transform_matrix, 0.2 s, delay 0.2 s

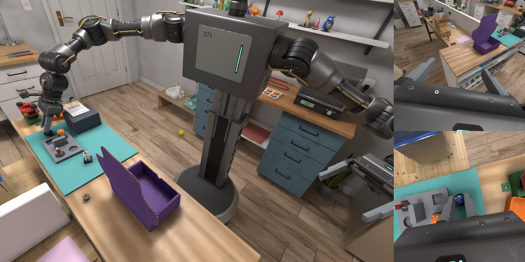R 604 -564 938, 46 -7 -88, -14 -99 0, 23. L 404 493 1154, 68 -60 -42, -71 -68 -17, 110. Base. Camera 816 311 1510, -68 -37 -63, -54 83 9
right matrix: 0.873 -0.145 0.465 0.604 -0.128 -0.989 -0.069 -0.564 0.470 0.001 -0.883 0.938; gripper: 0.023
left matrix: 0.180 -0.709 0.682 0.404 -0.413 -0.684 -0.601 0.493 0.893 -0.173 -0.416 1.154; gripper: 0.110
base: 0.000 0.000 0.000

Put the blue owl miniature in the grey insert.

right matrix: 0.874 -0.146 0.464 0.594 -0.129 -0.989 -0.068 -0.524 0.469 0.000 -0.883 1.000; gripper: 0.020
left matrix: 0.180 -0.708 0.682 0.403 -0.413 -0.684 -0.601 0.494 0.893 -0.173 -0.415 1.154
